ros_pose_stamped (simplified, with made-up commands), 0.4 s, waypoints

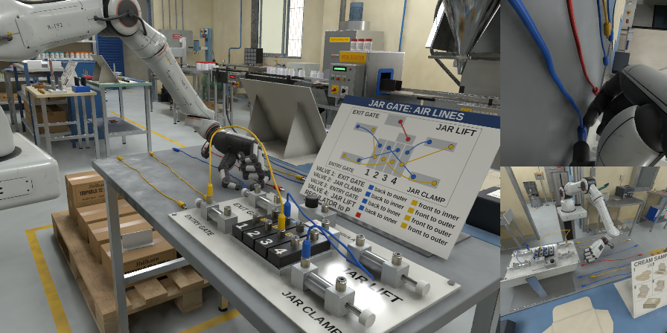R 669 -59 6, -49 -66 -58, 80 -60 0, 11, tips 23 43 154, 25 90 156, 9 61 105, -14 57 94, -30 55 84. Base. Camera -2 -849 390, 63 72 -29, 76 -65 2
pose: {position: {x: 0.6687, y: -0.0593, z: 0.0059}, orientation: {x: 0.793, y: 0.399, z: -0.411, w: 0.208}}
gripper: {position: 0.0112}
thumb: {thumb_x: 0.0232, thumb_y: 0.0433, thumb_z: 0.1543}
index: {index_x: 0.0247, index_y: 0.0903, index_z: 0.1564}
middle: {middle_x: 0.0087, middle_y: 0.0612, middle_z: 0.1049}
ring: {ring_x: -0.0139, ring_y: 0.0571, ring_z: 0.0938}
little: {little_x: -0.0303, little_y: 0.0553, little_z: 0.0844}
base: {forward: 0.0000, left: 0.0000, turn_left: 0.000}

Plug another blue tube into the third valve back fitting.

pose: {position: {x: 0.6679, y: -0.0592, z: 0.0040}, orientation: {x: 0.793, y: 0.399, z: -0.411, w: 0.208}}
gripper: {position: 0.0034}
thumb: {thumb_x: 0.0242, thumb_y: 0.0483, thumb_z: 0.1543}
index: {index_x: 0.0252, index_y: 0.0839, index_z: 0.1562}
middle: {middle_x: 0.0088, middle_y: 0.0616, middle_z: 0.1045}
ring: {ring_x: -0.0139, ring_y: 0.0574, ring_z: 0.0937}
little: {little_x: -0.0300, little_y: 0.0554, little_z: 0.0845}
base: {forward: -0.0001, left: -0.0001, turn_left: 0.000}
